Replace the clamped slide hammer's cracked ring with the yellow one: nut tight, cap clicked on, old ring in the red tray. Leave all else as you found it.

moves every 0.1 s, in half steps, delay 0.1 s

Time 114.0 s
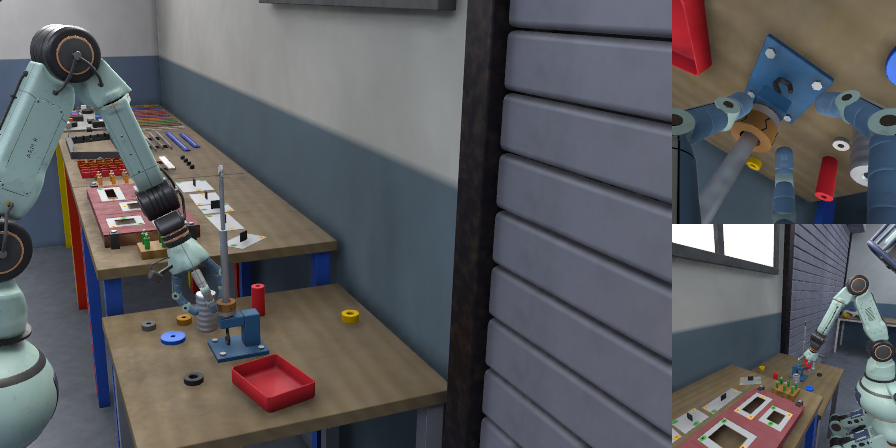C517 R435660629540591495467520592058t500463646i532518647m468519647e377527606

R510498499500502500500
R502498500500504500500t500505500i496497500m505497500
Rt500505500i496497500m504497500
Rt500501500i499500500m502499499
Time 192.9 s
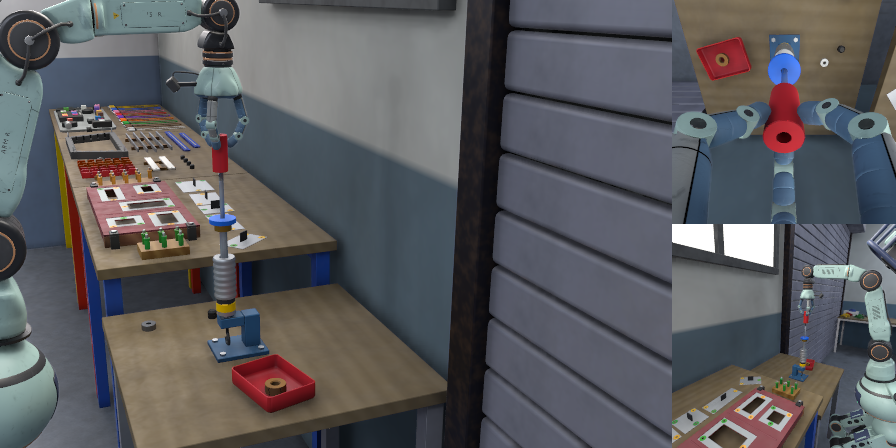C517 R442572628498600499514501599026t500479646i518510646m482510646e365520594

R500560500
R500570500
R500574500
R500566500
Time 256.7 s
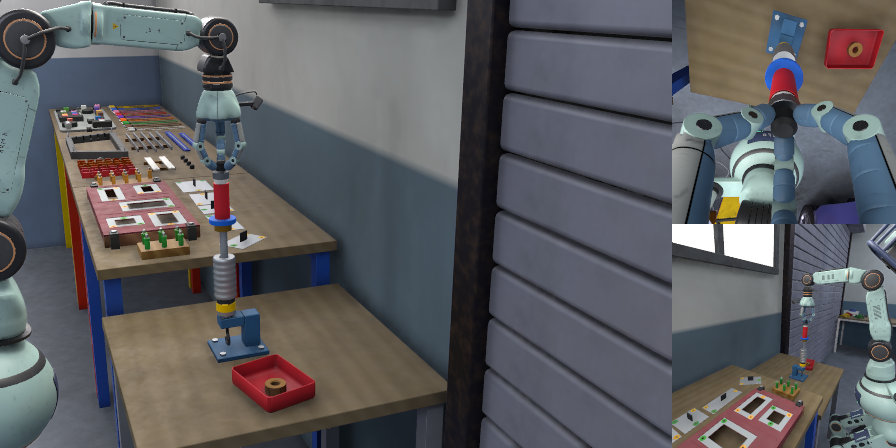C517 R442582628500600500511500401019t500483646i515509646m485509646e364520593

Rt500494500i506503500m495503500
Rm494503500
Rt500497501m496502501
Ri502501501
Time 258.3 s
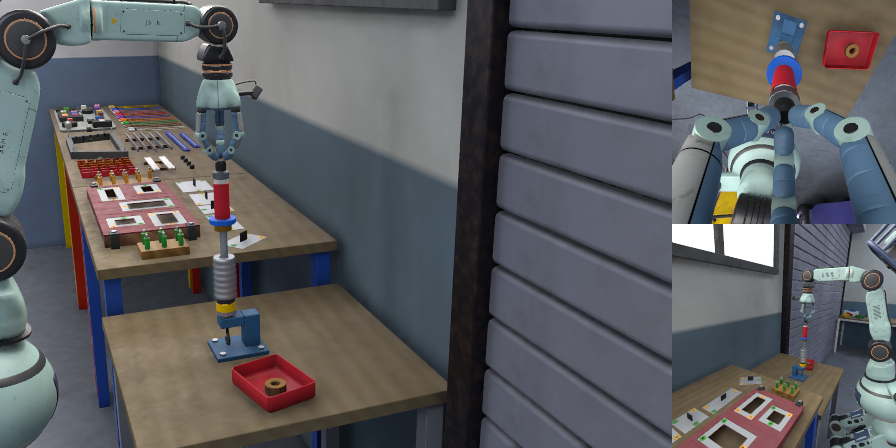C517 R442577628500600500514500401008t500488647i511506647m490506647e364520593

R500502500500498500500t500505500i495497500m505497500
R500502500500496500500t500502499i498499499m503498499
R502508500t500504497i494496496m507496496
R502514500t500503497i496498496m505497496
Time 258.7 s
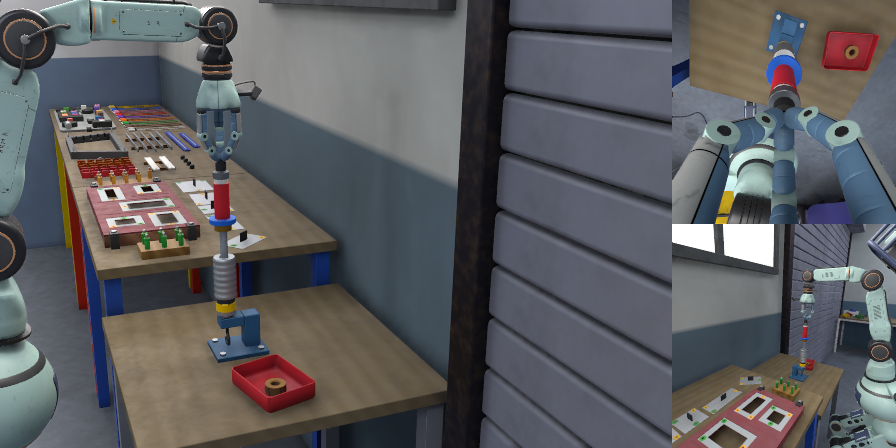C517 R442577628500600500516500401000t500492647i507504648m493504648e364520593

R502516502
R502520502
R502524502m505498498
R502528502
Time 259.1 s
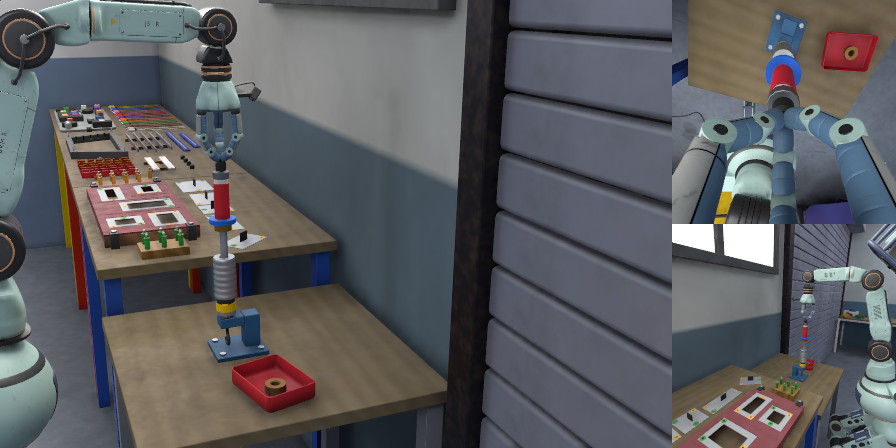C517 R442578628501600500517500401000t500492646i508503646m492503646e364520593

R502528504i494498498m506498498
Rt500505498i492497497m508497497
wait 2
R502520504
R502512504
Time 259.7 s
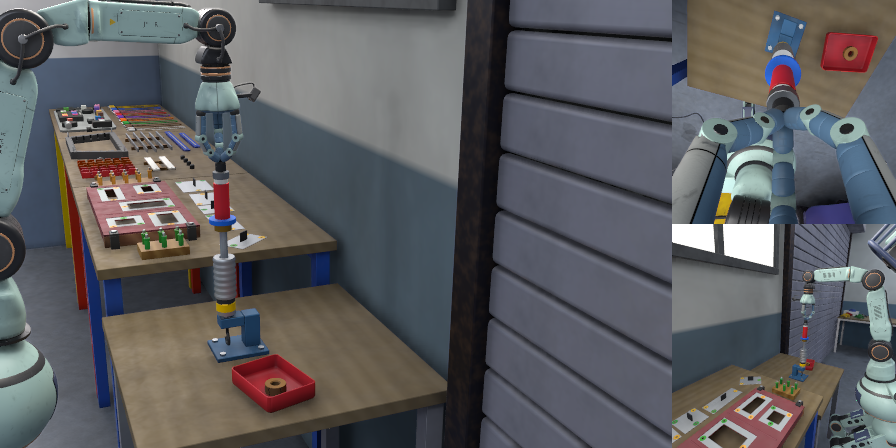C517 R442578628501600500517500401000t500492646i508503646m493503646e363520593

R502504504
R502496502t500504498m507496497
R502496502t500499499i498499498m502499498
R502496502500502500500t500489500i508505500m492504499
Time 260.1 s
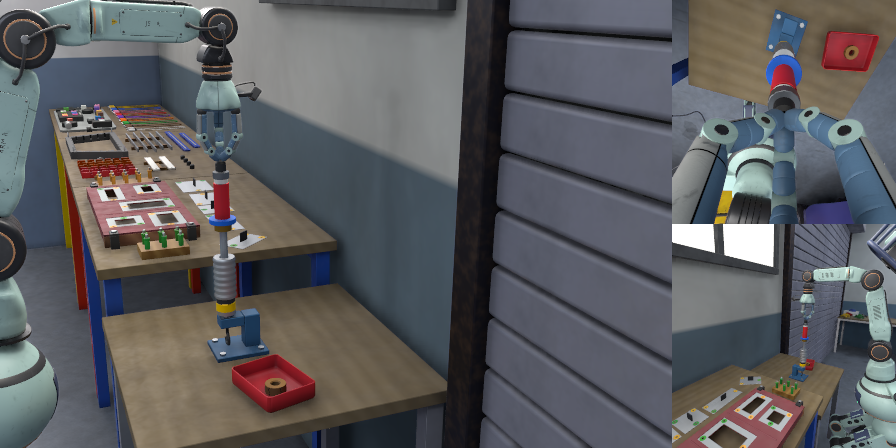C517 R442577628500600500517500401000t500493646i506504646m493504646e364520593

R500498500500504500500t500484501i514508501m486508501
R500498500500504500500t500485501i514508501m486508501
hold
R500500500500502500500t500497500
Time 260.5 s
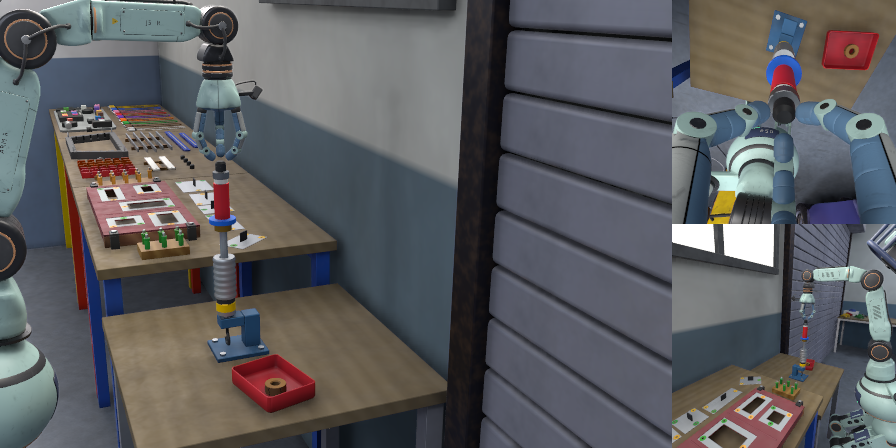C517 R442577628500600500515500401029t500477647i519511646m481511646e364520593

R500506500
R500512500500502500500
R500518500
R500520500
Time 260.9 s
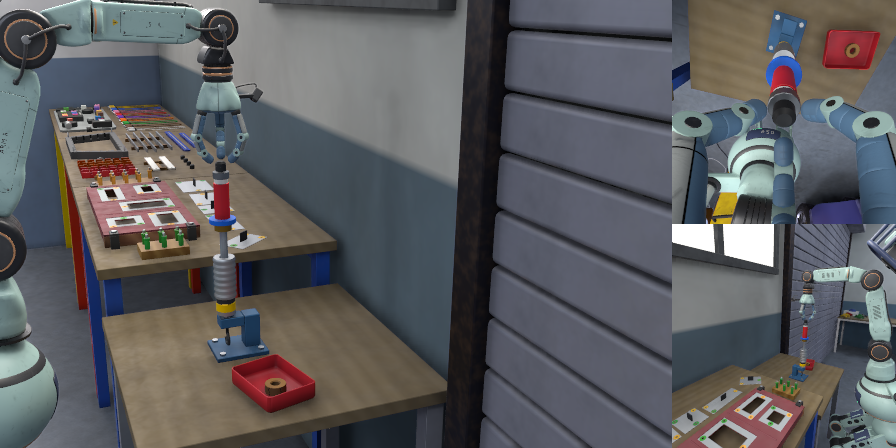C517 R442579628500600500513500401034t500475647i522512646m478512647e364520593

R498518500
R500514500
hold
hold
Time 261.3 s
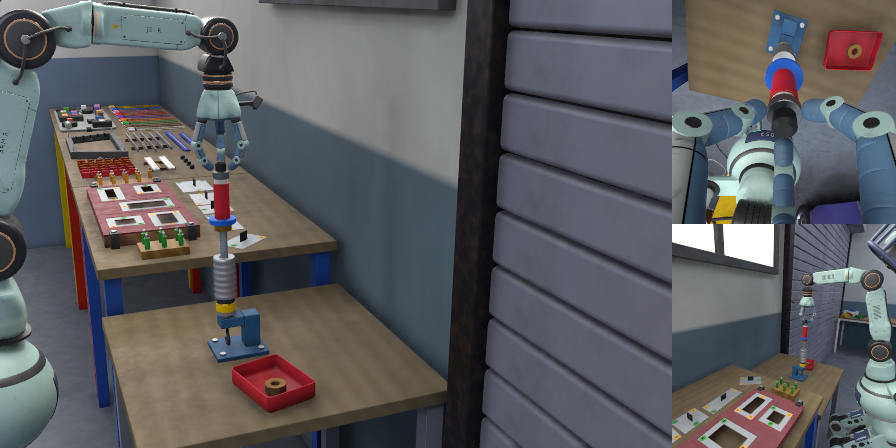C517 R442582628500600500513500401034t500475647i522512646m478512647e364520593

R500500500t500505500i496498500m504498500
hold
Rt500505500m504498500
Rt500505500i496498500m504498500
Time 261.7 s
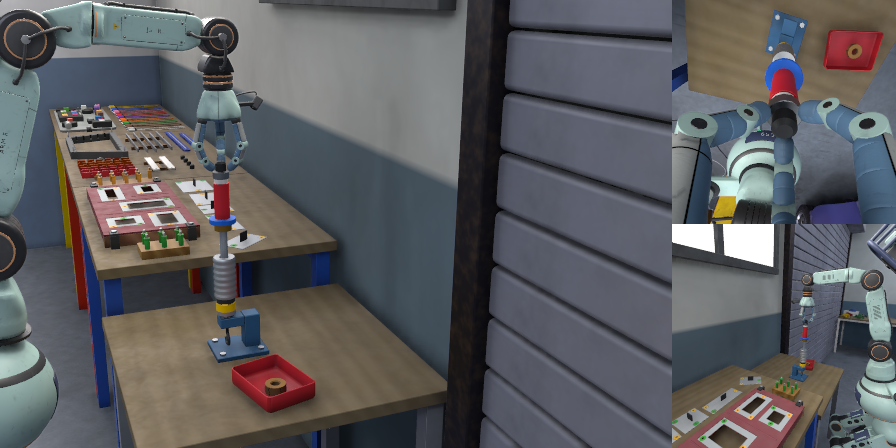C517 R442582628500600500513500401027t500479647i519511646m481511647e364520593

Rt500504500i496498500m504498500
Rt500503500i496498500m504498500
Rt500502499i498499499m503498499
Rt500504498i496498498m506497497
hold
Rt500505498i495497498m507496497
hold
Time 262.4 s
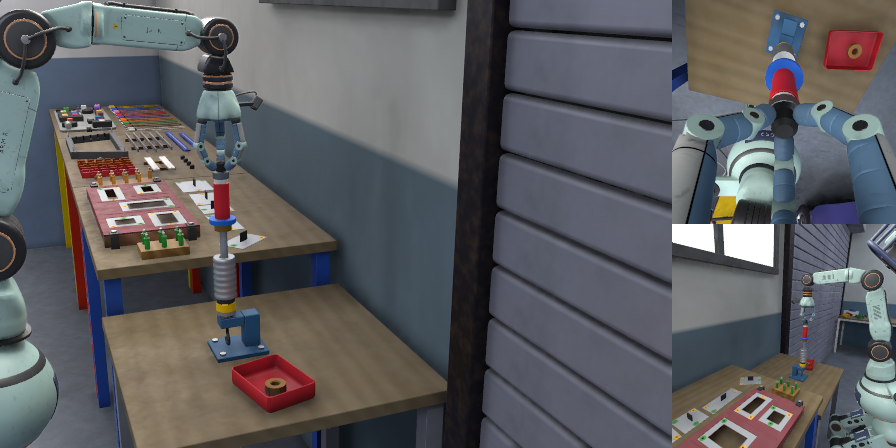C517 R442582628500600500513500401018t500484646i515509646m485509647e364520593

hold
R500498500
R500496500
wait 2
Rm506496497
R500498500500502500500t500501499i499499499m502499499
R500498500500504500500t500499500i501501500m499501500
R500500500500504500500t500497500i503502500m497502500
Rt500495500i504503500m496502500
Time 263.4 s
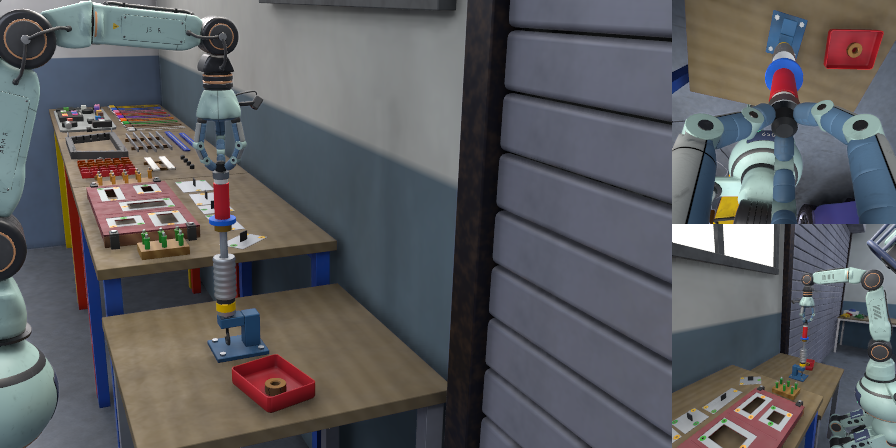C517 R442582628500600500511500401021t500483647i516509646m483510647e364520593

R500500500500502500500t500484500i514508500m487507500
R500490500t500473500i523513500m478513500
R500476500t500475500i522512500m479512499
R498454498m486508499
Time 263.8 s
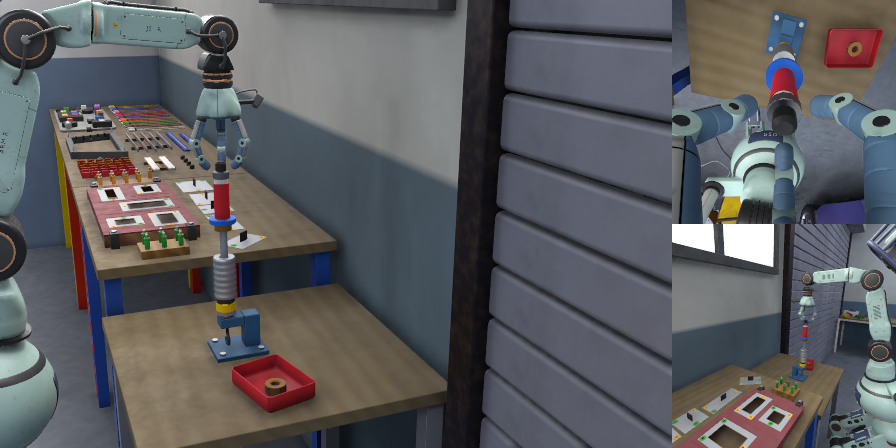C517 R442580628500600500510500401059t500462647i532518647m468519647e364520593

R496436496
R483438487
R465450476i501501500
R444464460
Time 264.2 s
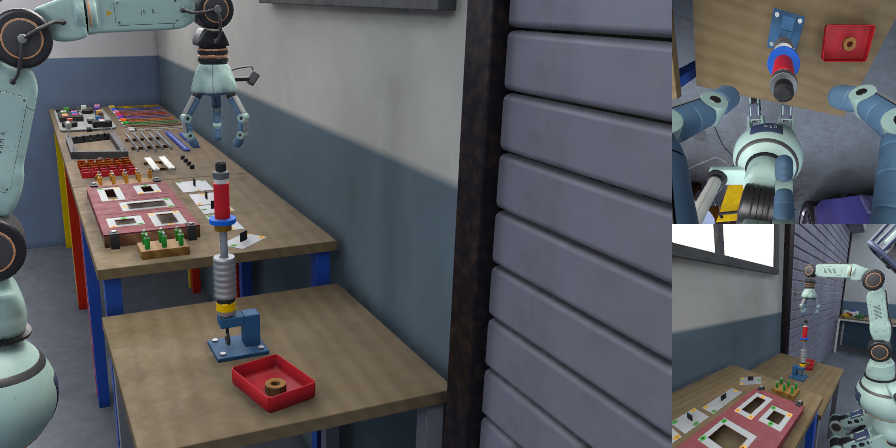C517 R440568626500600500510500401080t500452647i542524646m459524646e362520592

R431476448
R431482448
R439484454
R456490467
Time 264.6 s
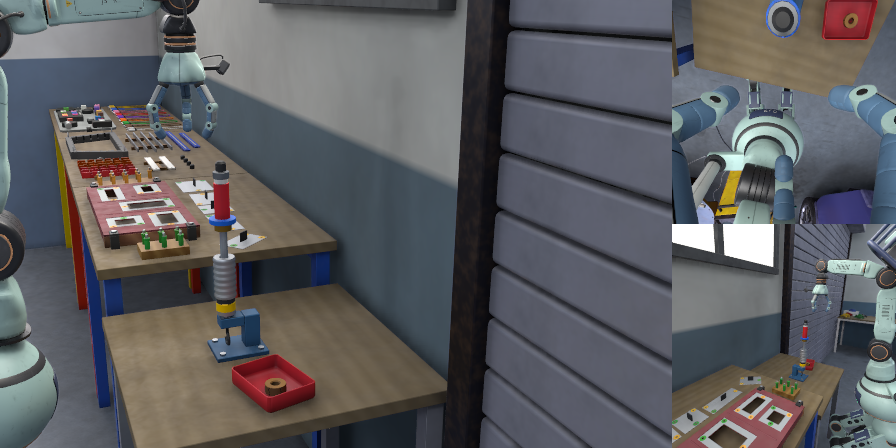C517 R425563616501600500510500401081t500452647i542524646m458524646e348517587

R473494480
R487498491
hold
hold
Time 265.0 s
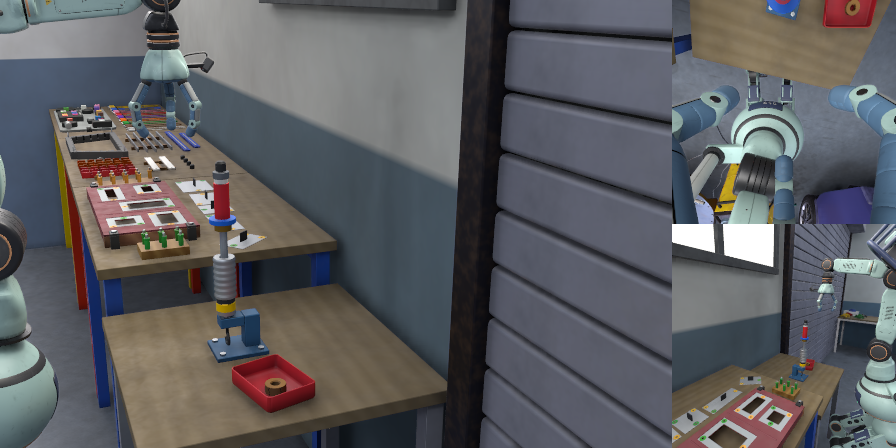C517 R420562612500600500510500401081t500452647i542524646m458524646e340517585

hold
hold
hold
hold
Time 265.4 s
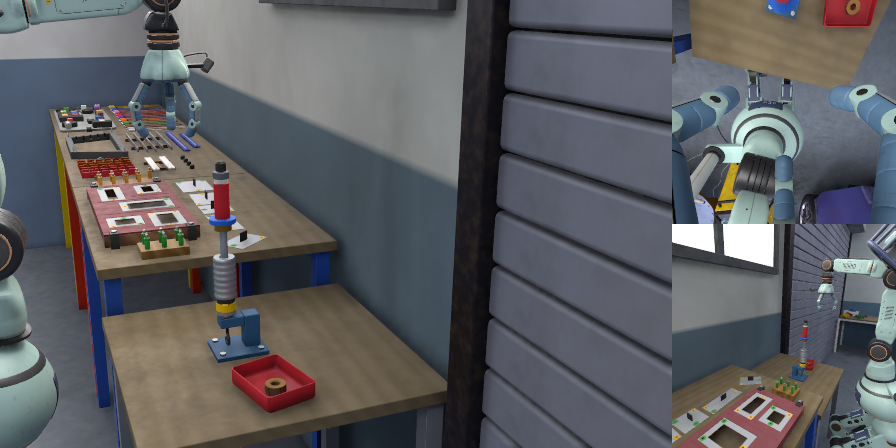C517 R420562612500600500510500401081t500452647i542524646m458524646e340517585

hold
hold
hold
hold
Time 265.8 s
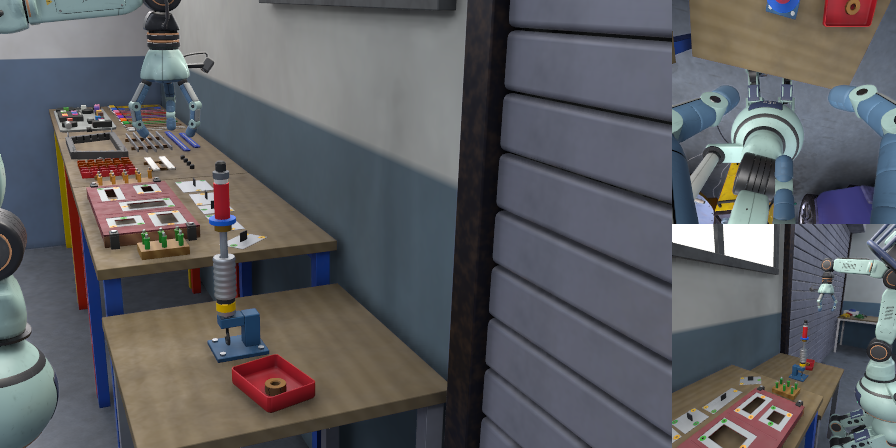C517 R420562612500600500510500401081t500452647i542524646m458524646e340517585

done
